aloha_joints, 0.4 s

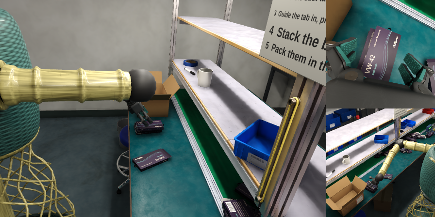R joints 87 -8 65 92 49 72 107, 654 339 83, 56 8 -82, 14 -99 0, 112. Torso joints 716. Camera 537 -823 747, 16 88 -45, 99 -15 6
[1.519, -0.143, 1.140, 1.606, 0.861, 1.262, 1.874, 1.00, 0.716]

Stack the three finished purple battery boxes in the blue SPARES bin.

[1.464, -0.165, 1.103, 1.522, 0.826, 1.212, 1.861, 1.00, 0.716]
